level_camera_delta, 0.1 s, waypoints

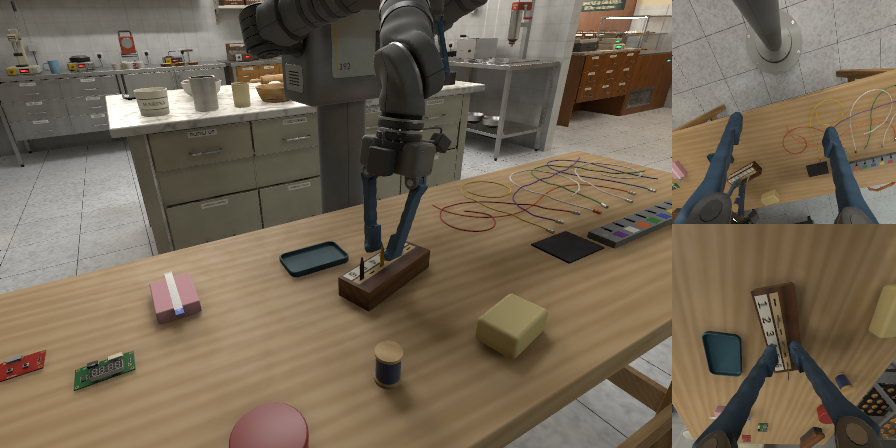R 64 300 527, -12 99 -13, 72 0 -69, 20. L 173 93 947, 0 100 0, 100 0 5, 124. Camera 1217, -1 44 90, 100 3 0

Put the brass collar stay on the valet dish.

R499502500500500500480
